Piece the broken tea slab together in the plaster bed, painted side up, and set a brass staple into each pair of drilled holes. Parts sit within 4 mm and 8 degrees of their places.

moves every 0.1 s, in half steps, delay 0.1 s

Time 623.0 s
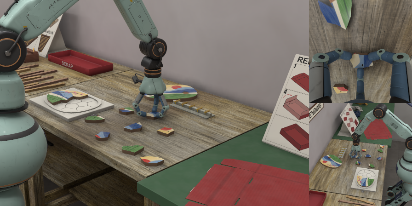C521 R500664653500600500596500526042t500469633i525514632m475514632e456531627

R500486500
R499470502500496500500
R494452504500476500500i495497497m505497498
R484444505500454500500t500503499i494497497m506497498
R464456513500434500500t500504498i493496496m506496497
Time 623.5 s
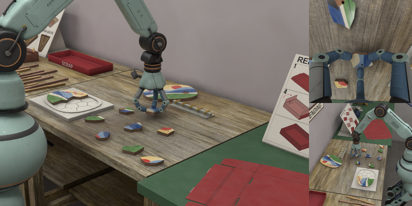C521 R499657653500600500594500534041t500470633i524514633m476514632e453527626

R449474521500422500500m507496497
R440488526500418500500t500505498i492496496m508496496
R437496527500418500500t500506497i491495495
R436500526499418502500
R435500528499418502500
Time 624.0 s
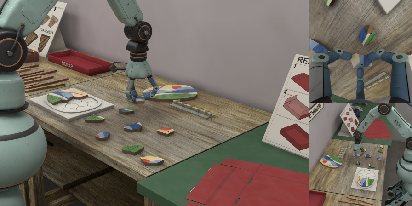C521 R487651658500600500556500583041t500470633i524513632m476513632e444519627

R433500527500418500500
R436500526500418500500
R436500526500418500500
R436500526499418502500
R436500526499418502500
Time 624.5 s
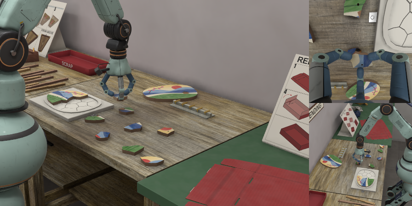C521 R467651666500600500473500596041t500470633i524513632m476513632e435516631

R436500526500418500500
R436500526500418500500
R435500528501418503500
R436500526501418503500
R436500526500418500500m508495496
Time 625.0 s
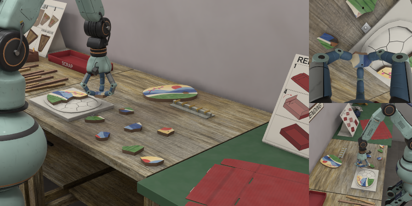C521 R450651673500600500412500548041t500470633i524513632m476513632e427514635

R436500526500418500500
R436504526499420502500
R444512523499428502500
R453518519502438501500
R463520515502458501500
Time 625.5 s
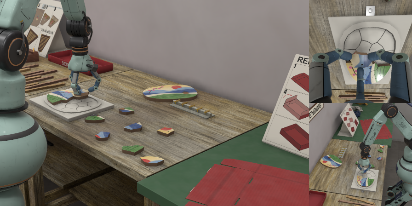C521 R432652680500600499403500474041t500470633i524513632m476513632e419514640

R474520512502478501500
R486512506
hold
hold
hold
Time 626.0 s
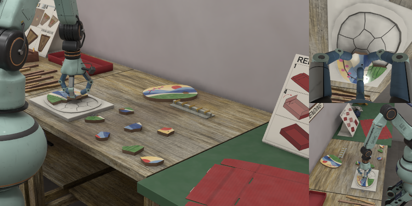C521 R426656683500600500411500454041t500470633i524513632m476513632e417517643

hold
R500500500
R499502497500496500500
R497504496500494500500t500505498i492494495
R499506497
R500510500
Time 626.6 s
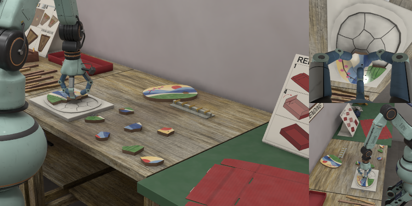C521 R426656683500600500412500453041t500470633i524513632m476513632e417517643

R500510500504500504500
R500508500510500507500
R501508498509500509500
R501508498507500508500
hold
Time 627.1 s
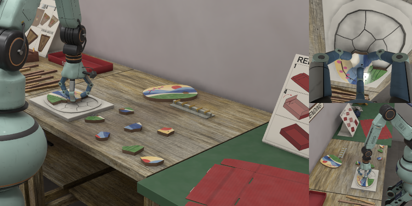C521 R426659682495600505412498452041t500469633i524513632m476513632e420518644

hold
hold
Rt500503499i496497498m504497498
Rt500500499i499500500m501500500
R501492498t500499500i501500500m499500500
R504478497
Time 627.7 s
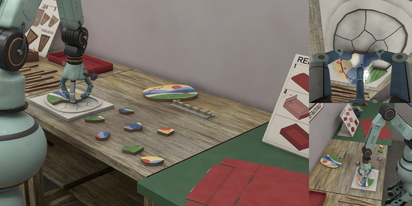C521 R426659682494600507412498452041t500469633i524513632m476513632e420518644

R518470487500504500500t500500501
R543468468500512500500t500501500i502502500m498502500
R569474447497524501500
R591488431497534501500t500500499m498502500
R601498423496538500500i501501500
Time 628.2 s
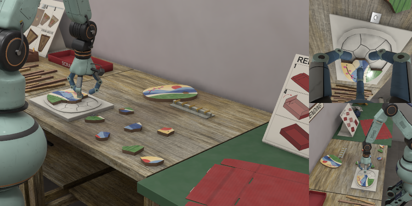C521 R437652674494600507407497464044t500470633i526514632m474514632e423513635

R603502420496540500500
R602500422496540500500i500501500m500501500
R603500420494542499500
R603502420494542499500
R606502419495540497500
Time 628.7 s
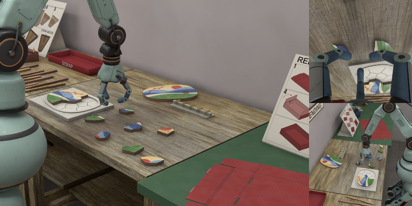C521 R465652652496600506400495502046t500469632i527515632m473515632e436512624

R605500421495540497500
R602500422495540497500
R605502421495542497500
R602502422495540497500
R595510427495538497500
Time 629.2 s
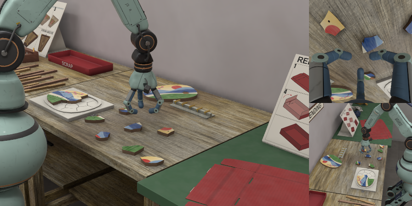C521 R494652630498600503408497540046t500469632i527516632m473516632e448516614

R578524439495532497500
R558532455495522497500
R535530475496512498500
R517522488
hold
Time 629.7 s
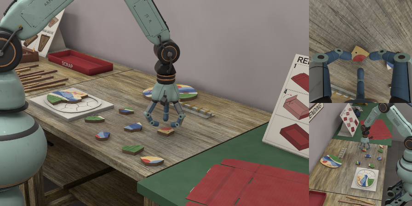C521 R510658617499600500419499559046t500469632i527516632m473516632e460525608

R500502500
hold
hold
hold
R499506502t500499501i501501501m499501501
R499510502
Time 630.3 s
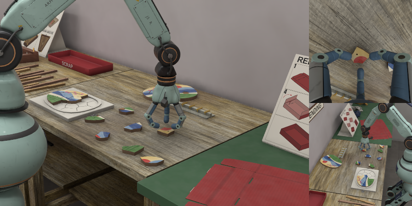C521 R510659617500600500419500558046t500469632i527516632m473516632e461526608

R499514502
R500516500i501500500m499500500
R500516500
R500512500
R500508500
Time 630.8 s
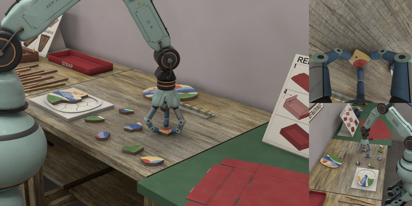C521 R510663617500600500419500558048t500468633i528516633m472516633e462528609

hold
R500500500
hold
Rt500504499i496498499m504498499
hold
Ri496498500
Rt500503500i496498500m504498500
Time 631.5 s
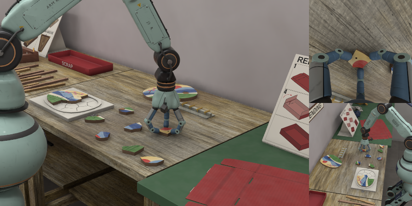C521 R510664617500600500419500558043t500471633i526515633m474515633e463529609

Rt500503499i498499499m502499499
Rt500505499i496498498m504497498
hold
Ri496497498m505497498
R500498500t500504498i495497497m506497497
R500486500t500505498i494496497m506496497
R499468502502504501500m507496497
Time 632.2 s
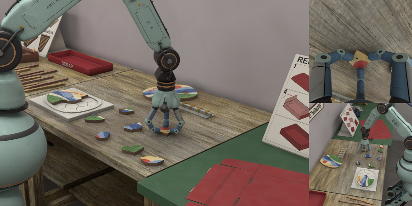C521 R510663617500600500419500558039t500474633i525514633m475514633e463529609

R492448507502520501500i493497497
R480440517500542500500
R461454537500562500500i492498496m508496496
R447480552500574500500t500505497i491498495m509496495
R439494559500580500500t500506497i490497495m510495495
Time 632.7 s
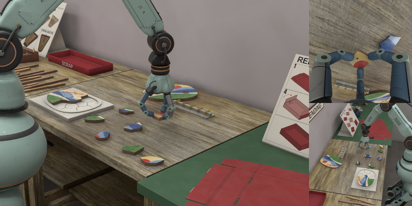C521 R505652622500600501439500580039t500474632i525513633m475514633e454520609

R437498562501582503500i489497495m511495494
R438500561501582503500
R435500562500582500500
R435500562500582500500i489497495
R438500561502582501500
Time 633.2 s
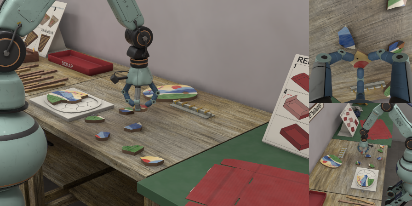C521 R488651638500600500512500599039t500475632i525513632m475514633e446516617

R436500560502584501500
R438500561502582501500
R435500562502582501500
R435500562502582501500i488498495
R437500562502584501500
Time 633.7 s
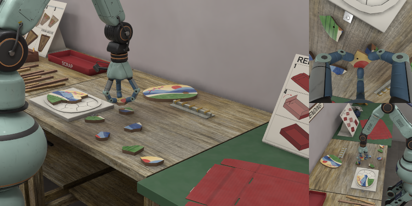C521 R469651657501600500582499557039t500475632i525513632m475514633e437514625

R438500561501582503500
R436498560501582503500
R436498560502582501500
R435500562502584501500
R438504561502582501500
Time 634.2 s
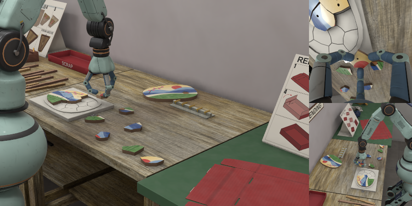C521 R452651674500600500598500482039t500475632i524514633m475515633e429514634

R446512553500572500500
R453518544499560502500
R463522533501540503500t500504498i488498495m512496494
R478520522502520501500
R487514512t500503499i490499496m510497495
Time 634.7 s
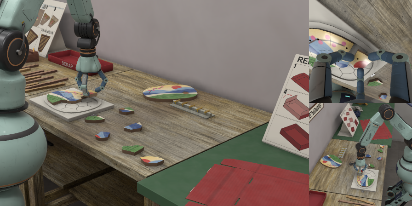C521 R439655686500600499575500434039t500475632i524514633m475515633e423518643

Rt500502500i492499497m509498496
Rt500502499i491499496
Rm511497495
hold
hold
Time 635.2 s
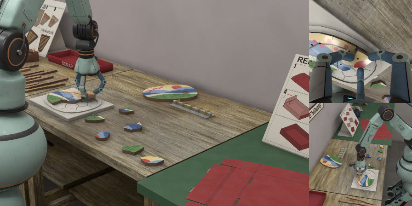C521 R438656687499600500574500433039t500476632i524514633m475515633e423520644

R499500502
R498500504499500502500
R498502504
R499508502
R498510499501500503500
R498510499504500506500
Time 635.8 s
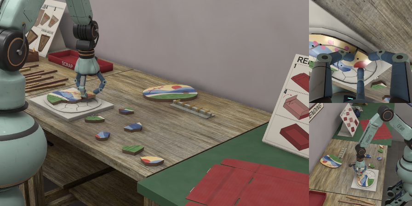C521 R438656688499600500574501433039t500476632i524514633m475515633e423521645

R501508498507500508500
R501508498508500506500
R501504498506500505500
R500502500
hold
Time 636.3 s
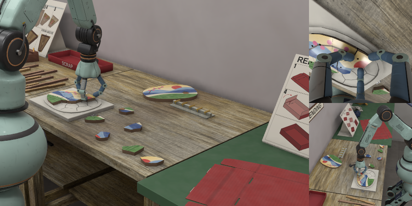C521 R438659687494600504574508433039t500476632i524514633m475515633e426521645

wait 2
Rt500501500i495499498m505499498
Rt500501500i499500500m501500500
Rt500498500i502501500m498501500
Rt500496500i503502500m497502501
hold
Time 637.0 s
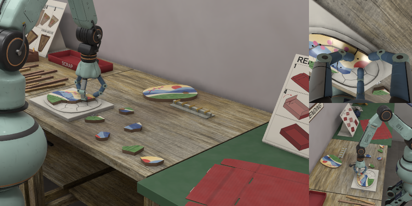C521 R438659687493600505574509433040t500475632i525515633m474515633e426522645

Ri501501500m499500500
Rt500498500
Rt500498500m501499499
R503492499t500498500
R504478497t500498500i500499500
R517470484500502500500
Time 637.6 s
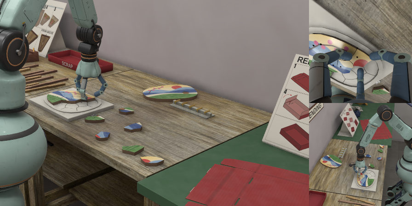C521 R438658687493600505574509433046t500470633i527516633m473516633e426521644

R539470463498504499500
R559476440498508499500
R576488420498514499500
R583498407496518498500
R581500402496518498500
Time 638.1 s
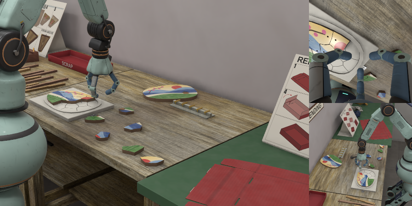C521 R450652675493600505570508429046t500469633i527515633m473516633e430515634

R574502398496516498500
R567502393496516498500
R565500389497518496500
R558500386497518496500
R550500382495516497500
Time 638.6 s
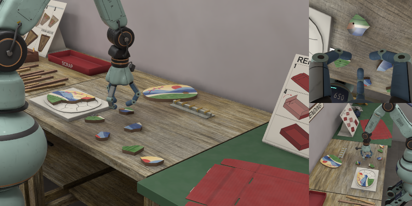C521 R471652643496600504555506417046t500469633i527515633m473516633e439513621

R547500380495518497500
R539502378496518498500
R534502376496518498500
R527500375497516496500
R518500375496516496500
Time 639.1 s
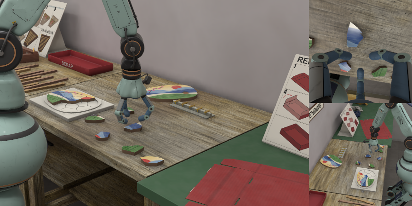C521 R482652610498600503541503409046t500469633i527515633m473516633e446512605

R513510381495516497500
R508526403496514498500
R505534428496510498500
R502532456
R499522479
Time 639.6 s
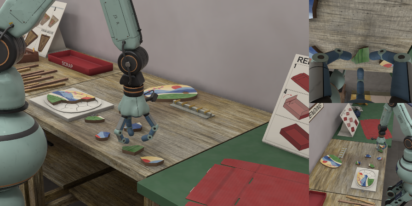C521 R485657584500600501530501404046t500469633i527515633m473516633e452514592

hold
R500502500
R500500500500500500500
hold
hold
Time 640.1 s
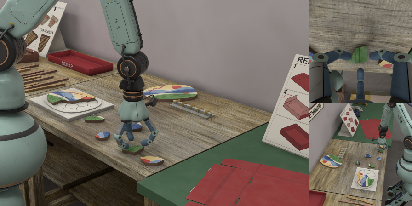C521 R485659582500600500530500405046t500469633i527515633m473516633e454516590

R500506500
R500510500
R502514501
R502516501
R500516500
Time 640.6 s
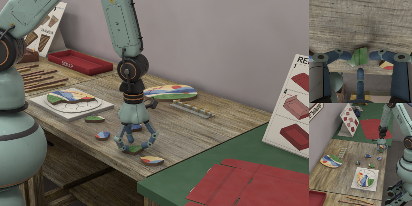C521 R485662582500600500530500405046t500469633i527515633m473516633e456517590

R500512500
R500506500
hold
hold
Rt500504500i495498500m504497500
hold
